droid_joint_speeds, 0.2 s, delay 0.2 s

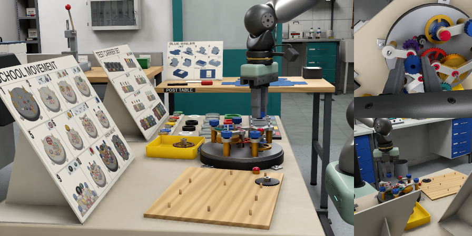R joints 13 -5 41 119 3 65 -123, 349 179 116, 0 0 -100, 51 86 0, 22. Torso joints 386. Base. Camera 410 1383 337, 12 -97 -19, -99 -12 -2

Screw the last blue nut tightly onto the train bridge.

[-0.17, -0.05, -0.20, 0.15, 0.00, -0.08, -1.17, 1.00, 0.000, 0.000, 0.000, 0.00]
